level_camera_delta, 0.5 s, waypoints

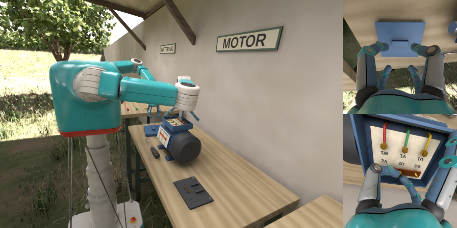R 73 325 879, 0 100 1, 19 -1 98, 5, tips 0 -10 110, 97 0 107, 0 9 111, -96 0 109. L -110 396 1134, 1 100 0, 86 -1 -50, 64, tips 0 38 123, 38 0 123, 0 -39 123, -38 0 123. Base. Camera 1291, 2 32 95, 100 -5 0

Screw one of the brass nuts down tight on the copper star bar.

R500502500500500500495t500512490i500500499m500482484r498500499 L500500500t500500500i501500500m500500500r499500500 B500500500
